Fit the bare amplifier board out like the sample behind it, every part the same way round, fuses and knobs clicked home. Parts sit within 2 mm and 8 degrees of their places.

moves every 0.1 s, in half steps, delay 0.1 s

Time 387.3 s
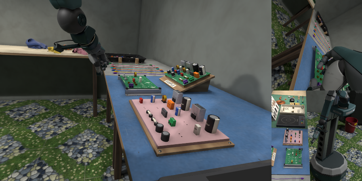C519 R469533404526596513514483598014t517525606i518565608m507543574e440408332

R407504459504530545500i500496500
R409504460504530543500t500501501i500499500
R414506463503528541500t500496500i501496499m500500499
R422506469501524535500t500499500i500499500m499500500
R435504475499520530500
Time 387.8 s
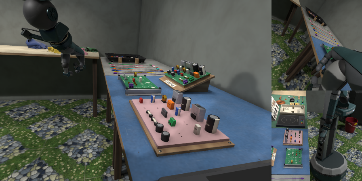C519 R447535394494599514542490590009t517528607i518561608m507543574e433403331

R451502480499514521500t500504499i500498499m500500499
R466502486498508513500t500501500i500499500m500500501
R480502492499506509500t500502499i500498499m500500499
Rt500502500i500501500m500500501
R498500501500500500500i500499500
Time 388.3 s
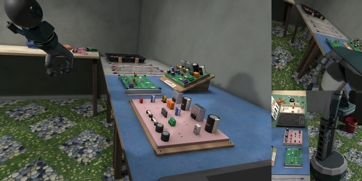C519 R437535390481597514552497586005t518531606i518560607m506543573e429402331

Ri500501501
hold
Ri500501500 B500500497
B501500490
B502500478
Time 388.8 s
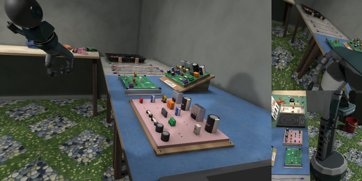C519 R439535390482597514552497585004t518533606i518561608m506543574e429402331

B503500467
B504500457
B505500448
R502500499 B505500440
B505500433
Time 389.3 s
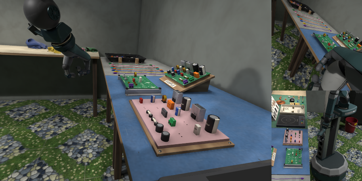C519 R459535387485597517566497575004t518533606i518561608m506543574e440402330

B505500427
B506499422
B506499421
B506499420
B506499422
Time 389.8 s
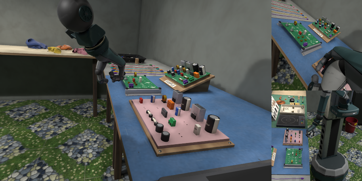C519 R491535374490597521585497553004t518533606i518561608m506543574e457402325

B506499424
B505499429
B504499435
B503499442
B503499451
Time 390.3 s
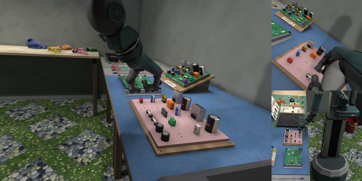C519 R514535358495597523595497532004t518533606i518561608m506543574e468402319

B502499461
B502499472
R500500500 B501499483
R499500503
hold
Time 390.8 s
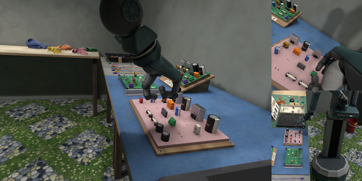C519 R523535349498597523598497522004t518533606i518561608m506543574e474402314

hold
hold
hold
hold
R498508501 B500500500
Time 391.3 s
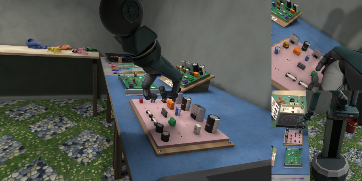C519 R523535349498597523598497522004t518533606i518561608m506543574e474402314

R497520503
R496538506500498500500
R496554506
R497562503
R498558501
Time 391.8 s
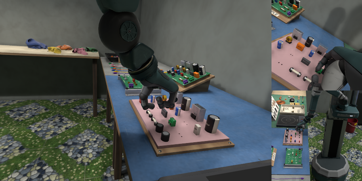C519 R522544350497597523597497523004t518533606i518561608m506543574e477408317

R499544498
R500528500
R500514500
hold
hold
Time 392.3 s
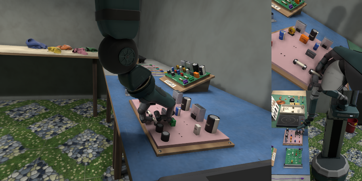C519 R522553350497597523597497523004t518533606i518561608m506543574e482417319

hold
Rt500505500i500495500
hold
Ri500495500
Ri501495500
Ri501495500
Rt500496500i501495499
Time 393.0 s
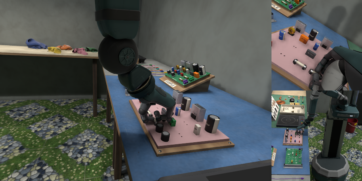C519 R522553350497597523597497523000t518537606i519555608m506543574e482417319

Rt500499499i500499498m500500499
Rt500501499i500498498m500500497
R497496499
R497490499t500503499i500497499m500500497
R499478498m500500497
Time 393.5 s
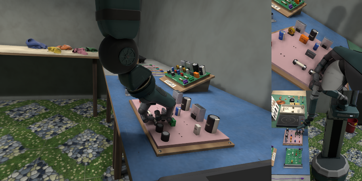C519 R522552350497597523597497523000t518537605i519554608m506543572e481416319

R500462500m500500497
R500446500t500501500i500498499m500500497
R501434502
R502438506499500504500
R506454513499502509500
